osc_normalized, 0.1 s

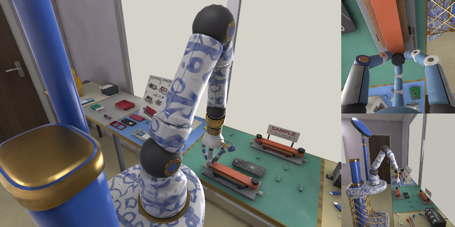R 372 -24 58, -1 -1 -100, -70 72 0, 27, tips 0 -22 146, 19 11 147, -17 11 147. Base. Camera -211 -231 623, 71 51 -48, 57 -82 -3

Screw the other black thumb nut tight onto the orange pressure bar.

[0.000, 0.000, 0.000, -0.002, -0.007, -0.325, 0.84, 0.000, 0.025, -0.014, -0.034, -0.019, -0.021, 0.034, -0.022, -0.021, 0.000, 0.000, 0.000]
